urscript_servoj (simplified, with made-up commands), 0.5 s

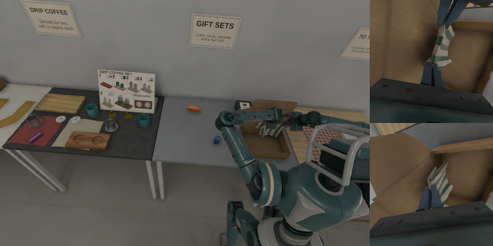R joints 108 36 -101 109 -103 63 -16, 518 -65 195, 50 25 -83, -86 -2 -52, 5. L joints 107 30 -99 107 76 -66 -11, 518 39 198, 51 -22 -83, -86 -1 -52, 4. Torso joints 336. Base. Camera -309 564 1058, 66 0 -75, 6 -100 5
right: servoj([1.8780, 0.6248, -1.7558, 1.9066, -1.7939, 1.0953, -0.2762])
right: rq_move(245)
left: servoj([1.8693, 0.5291, -1.7307, 1.8663, 1.3222, -1.1526, -0.1875])
left: rq_move(247)
set_torso([0.336])
set_base([0.000, 0.000, 0.0000])

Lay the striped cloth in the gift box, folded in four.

right: servoj([1.7786, 0.6339, -1.8445, 1.9561, -2.0223, 1.0040, -0.1556])
right: rq_move(240)
left: servoj([1.7606, 0.5178, -1.8140, 1.9080, 1.0879, -1.0718, -0.0560])
left: rq_move(243)
